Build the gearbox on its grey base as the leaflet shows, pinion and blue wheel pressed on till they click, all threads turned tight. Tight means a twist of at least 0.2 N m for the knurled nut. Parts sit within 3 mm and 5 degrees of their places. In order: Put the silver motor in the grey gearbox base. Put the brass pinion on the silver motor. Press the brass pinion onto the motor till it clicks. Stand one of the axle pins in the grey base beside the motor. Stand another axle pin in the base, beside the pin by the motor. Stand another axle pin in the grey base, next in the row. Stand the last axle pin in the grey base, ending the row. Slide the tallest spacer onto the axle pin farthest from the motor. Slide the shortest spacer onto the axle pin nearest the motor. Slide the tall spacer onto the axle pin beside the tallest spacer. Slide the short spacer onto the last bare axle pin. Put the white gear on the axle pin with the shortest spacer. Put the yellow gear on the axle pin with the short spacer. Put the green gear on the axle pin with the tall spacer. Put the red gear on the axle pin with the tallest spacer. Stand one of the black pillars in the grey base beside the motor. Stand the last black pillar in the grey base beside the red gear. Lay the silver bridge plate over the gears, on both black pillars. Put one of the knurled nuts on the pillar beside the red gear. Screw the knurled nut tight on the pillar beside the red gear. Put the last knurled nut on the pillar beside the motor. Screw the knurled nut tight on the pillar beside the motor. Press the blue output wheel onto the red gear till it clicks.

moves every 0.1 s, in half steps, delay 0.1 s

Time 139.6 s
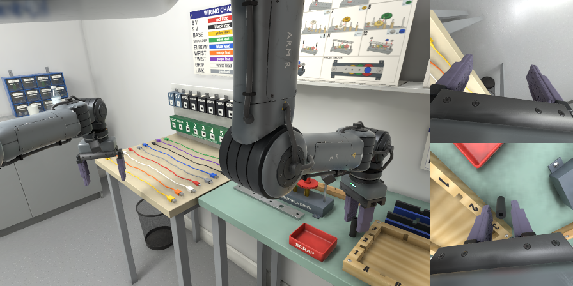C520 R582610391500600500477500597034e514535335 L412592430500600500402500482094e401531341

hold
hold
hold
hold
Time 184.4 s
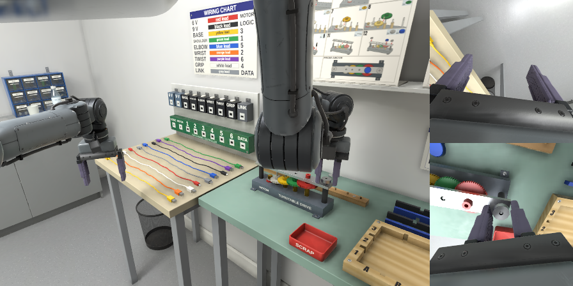C520 R573594418500600500597500477033e526534347 L412592430500600500402500482094e401531341

R500500500500392500500
R500500500502394501500
R500500500502394501500
R500500500500392500500
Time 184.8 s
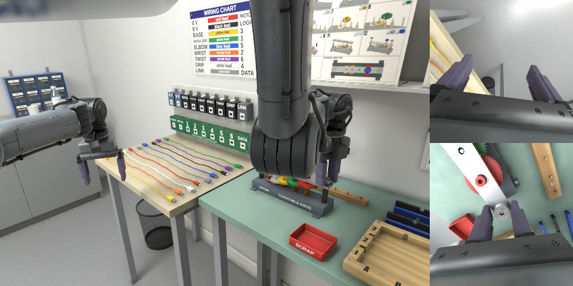C520 R573594418500600500588500547033e524535345 L412592430500600500402500482094e401531341

R502500501500392500500
R500500500500392500500
R500500500500392500500
R500500500500392500500
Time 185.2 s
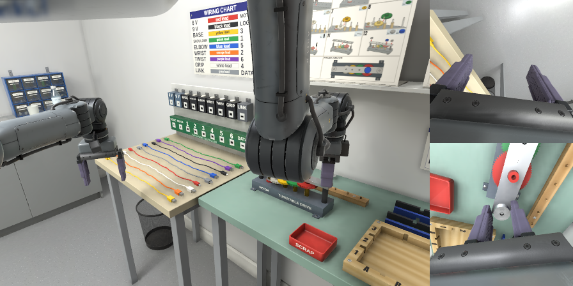C520 R573594418501600500514500599033e523535343 L412592430500600500402500482094e401531341

R500500500501392503500
R499500502499392502500
R499500502500392500500
R500498500500394500500
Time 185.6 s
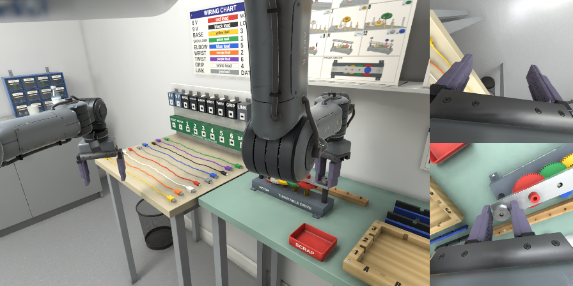C520 R573594418500600500444500583033e522535343 L412592430500600500402500482094e401531341

R500500500500394500500
R500500500500392500500
R502500501499392502500e509498521
R500500500499392502500
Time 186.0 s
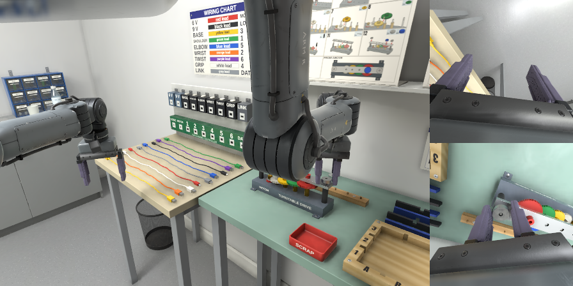C520 R573594418500600500400500505033e523535346 L411592430500600500402500482094e401531341

R500500500500392500500
R500500500500392500500
R500500500500392500500
R500498500500392500500
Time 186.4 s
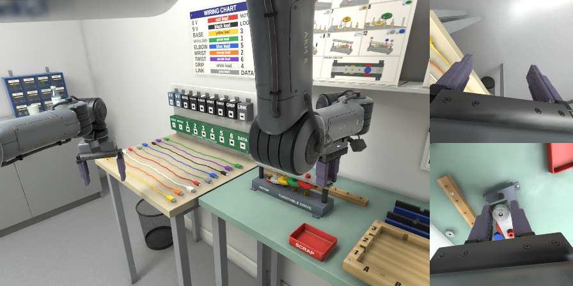C520 R573594418500600500422500437033e526534349 L412592430500600500402500482094e401531341

R500500500499394502500e510498517
R500500500499394502500e504498510
R498500499500392500500e501500503
R500500500500392500500e498502499
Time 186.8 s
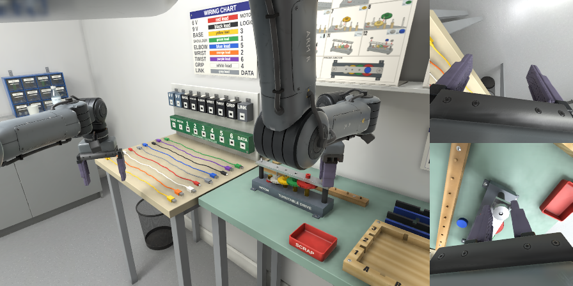C520 R573594418500600500493500400033e528533352 L412592431500600500402500482094e401531341

R500500500500392500500e500502500
R500500500500392500500e502500501
R500500500500392500500e501500498
R500500500500398500500e500500500
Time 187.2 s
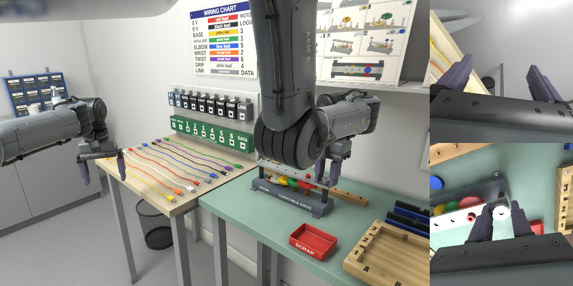C520 R573594418500600500576500435033e528533352 L412592430500600500402500482094e401531341

R500500500500436500500
hold
R500500500500498500500
hold
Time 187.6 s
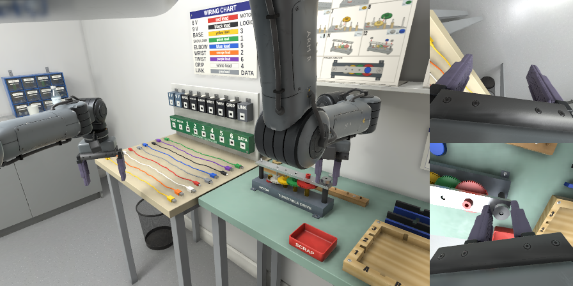C520 R573594418500600500591500459033e528533352 L412592430500600500402500482094e401531341

hold
hold
R500500500500500500467
hold
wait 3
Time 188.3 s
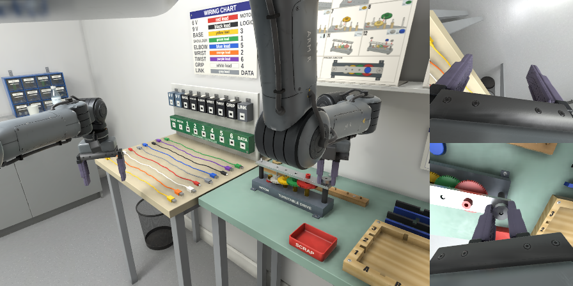C520 R573594418500600500591500459024e528533352 L412592430500600500402500482094e401531341

hold
R500500500500524500500
R500500500500570500500
R500500500500600500500
R500500500500608500500
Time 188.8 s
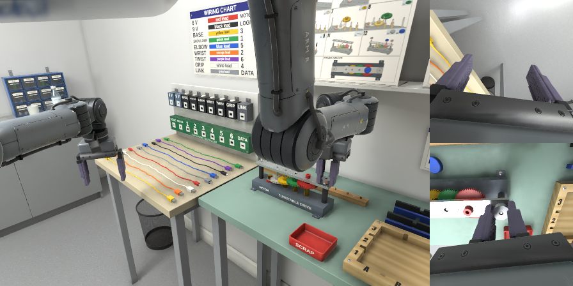C520 R573594418500600500564500424024e526534350 L411592430500600500402500482094e401531341

R500500500500608500500
R500500500500608500500
R500500500500610500500
R501500498500608500500
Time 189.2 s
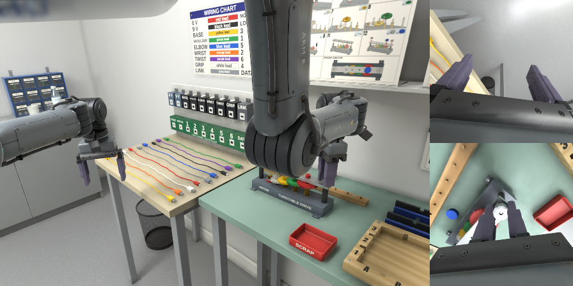C520 R573594418500600500497500400024e524534347 L411592430500600500402500482094e401531341

R501500498500608500500
R501500498500608500500
R501500498500608500500
R501500498500608500500
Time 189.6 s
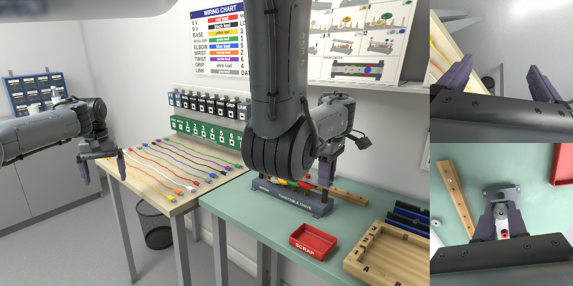C520 R573594418500600500424500435024e522535344 L412592431500600500402500482094e401531341

R501500498500608500500
R500500496500608500500
R500500496500608500500
R499500497500608500500
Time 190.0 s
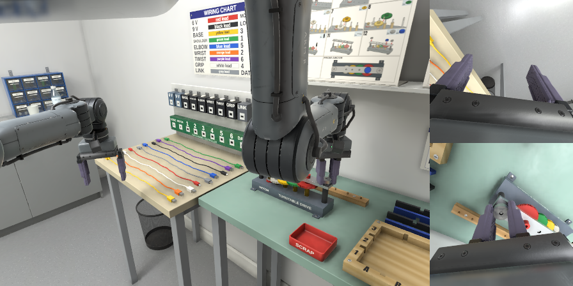C520 R573594418500600501401500512024e522535343 L412592431500600500402500482094e401531341

R499498497500608500500
R497498497500608500500
R497498497499608502500
R497498497499608502500
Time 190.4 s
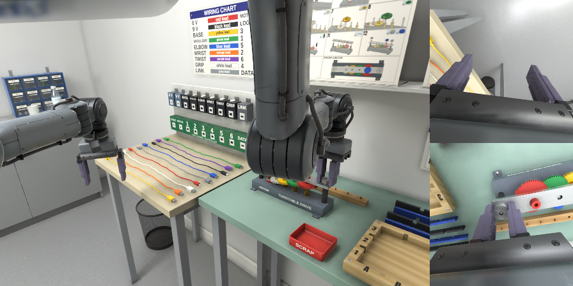C520 R573594418501600501442500581024e523535344 L412592431500600500402500482094e401531341

R497498497499608502500
R496498499499608502500
R496498499499608502500
R496498499499608502500
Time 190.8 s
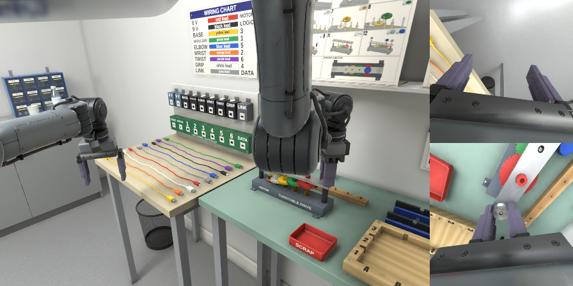C520 R573594418501600500521500598024e525534346 L412592431500600500402500482094e401531341

R496498499502608501500
R496498499502610501500
R497498501499608502500e510496519
R497498501499608502500e506498507
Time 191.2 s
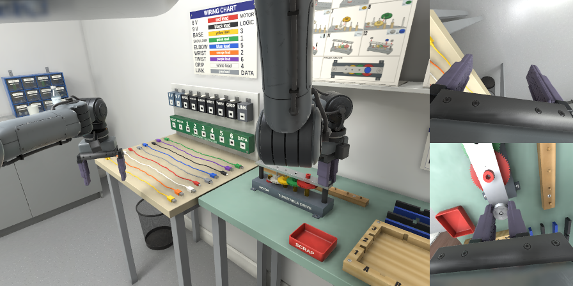C520 R573594418501600500587500550024e527534351 L412592431500600500402500482094e401531341

R497498501500608500500e504502501
R497498501500608500500e501502496
R500498500502608501500e501502498
R500498500500610500500e502500501
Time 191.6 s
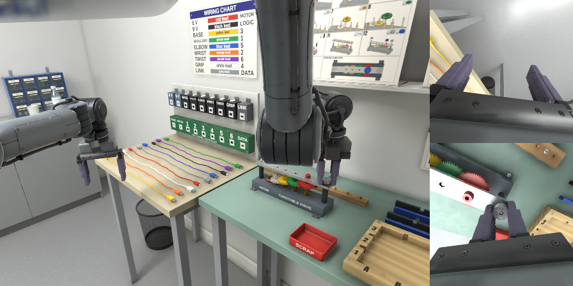C520 R573594418500600500596500470024e528533352 L412592430500600500402500482094e401531341

R500498500500610500500e503500503
R500498500500608500500e503498508
R500498500500584500510
R500498500500540500509
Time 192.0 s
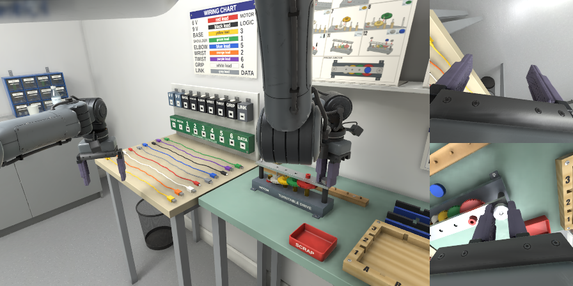C520 R573594418500600500545500410024e528533353 L412592431500600500402500482094e401531341

hold
hold
hold
hold
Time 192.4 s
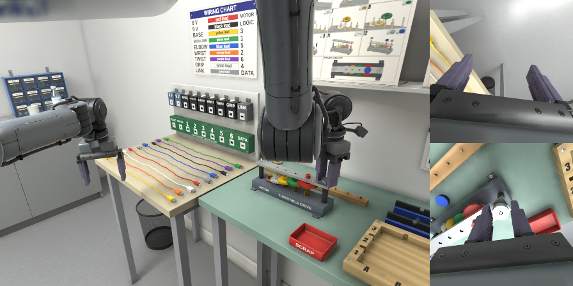C520 R573594418500600500535500406033e528533354 L412592430500600500402500482094e401531341

R500500500500474500500
R500500500500430500500
R500500500500402500500
R501500498500394500500
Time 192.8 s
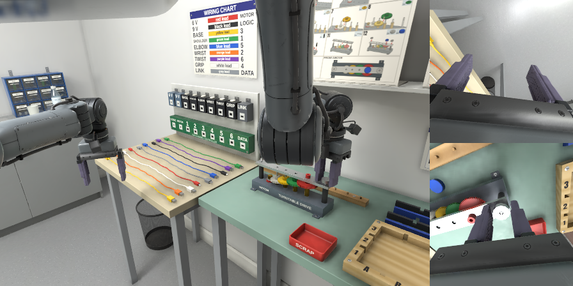C520 R573594418500600500565500424033e528533352 L412592430500600500402500482094e401531341

R500500500500392500500
R500500500500392500500
R500500500502392501500
R500500500502392501500
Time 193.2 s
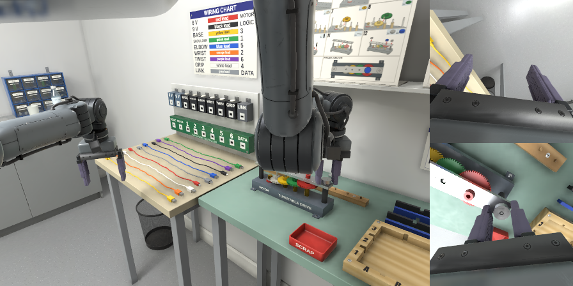C520 R573594418500600499600500497033e526534347 L412592430500600500402500482094e401531341

R500500500500392500500
R500500500500392500500
R500500500502392501500
R500500500502394501500
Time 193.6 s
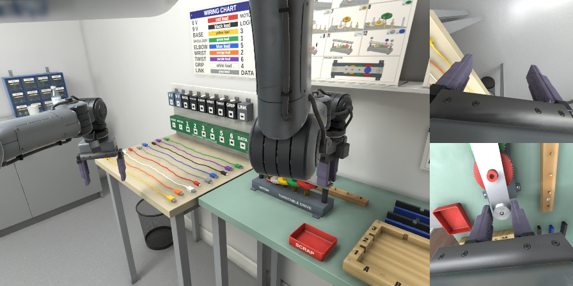C520 R573594418500600500569500572033e524535344 L412592430500600500402500482094e401531341

R500500500500392500500
R500500500500392500500
R500500500500392500500
R500500500500392500500
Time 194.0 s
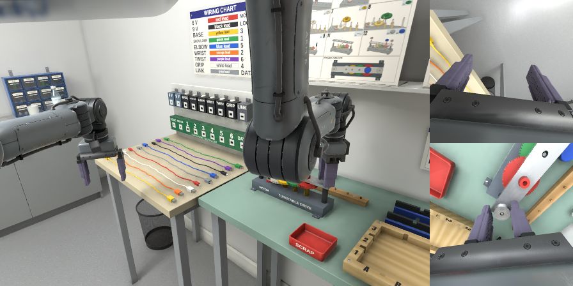C520 R573594418500600500493500600033e522535343 L412592430500600500402500482094e401531341

R500500500500394500500
R499500502500394500500
R499500502499392502500
R502498501499392502500e507498520
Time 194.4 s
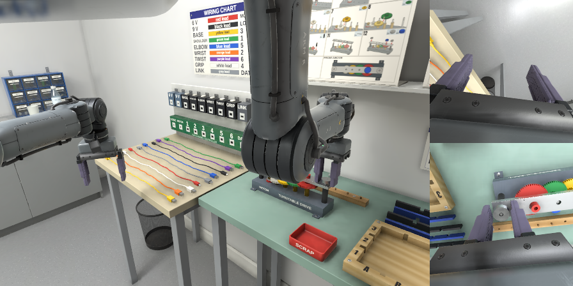C520 R572594418500600500416500554033e522535344 L412592430500600500402500482094e401531341

R502498501500392500500
R501500498500392500500
R498502499500392500500
R500500500500392500500
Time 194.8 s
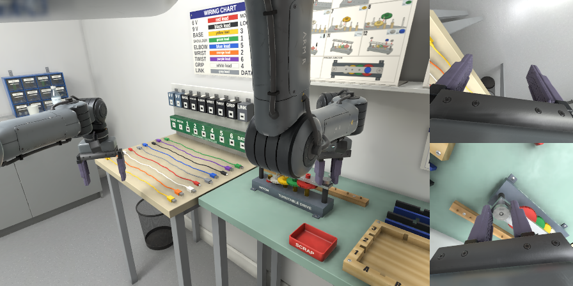C520 R573594418500600500401500484033e524534347 L412592430500600500402500482094e401531341

R502500501500392500500
R500500500499392502500
R498500499499394502500
R500500500500394500500e507500509
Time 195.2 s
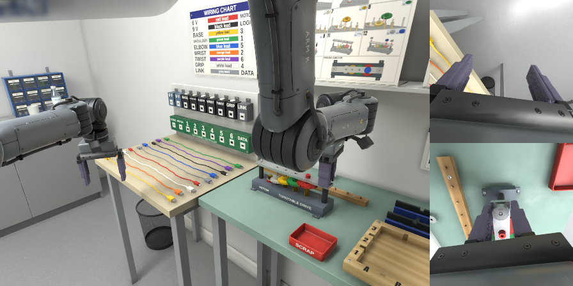C520 R573594418500600500445500416033e527534350 L412592430500600500402500482094e401531341

R502500501500392500500e499502502
R498500499500392500500e497500501
R497500501500392500500e498500499
R500500500500392500500e500500500
